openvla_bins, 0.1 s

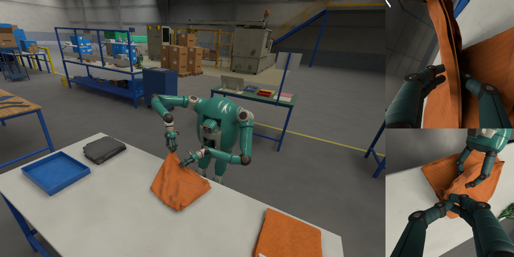R -152 161 1336, 10 99 8, 75 -2 -66, 0, tips 0 -2 141, 12 6 145, -12 6 145. L -84 271 1324, -78 42 -46, -18 55 81, 17, tips 0 19 145, 12 -15 147, -12 -15 147. Base. Camera 909, 5 -89 -45

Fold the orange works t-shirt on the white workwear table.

128 128 128 128 128 128 0 128 127 129 128 128 128 128 129 129 128 128 128 128 128 128 15 128 127 128 128 129 128 128 129 128 128 128 128
